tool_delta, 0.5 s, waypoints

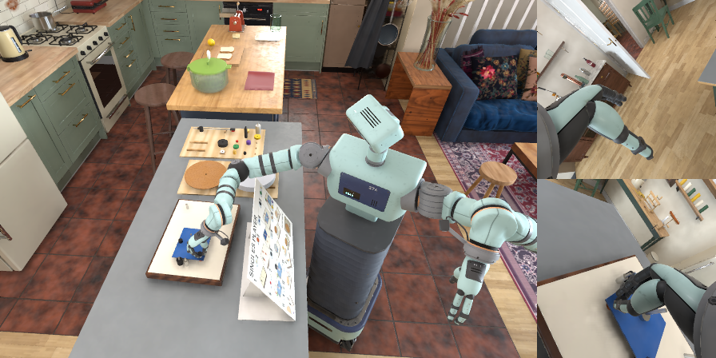R -243 1009 694, 2 100 1, -97 2 -23, 8, tips 13 27 105, 20 45 105, 6 51 105. L 425 698 362, 0 100 0, 37 0 93, 81, tips 13 10 103, 18 -89 104, 3 -90 105. Base. Camera 1089, 1 68 74, 100 -1 0

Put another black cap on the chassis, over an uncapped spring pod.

R500500508500500500492t499505498i500500500m500497499 L500500500500500500500
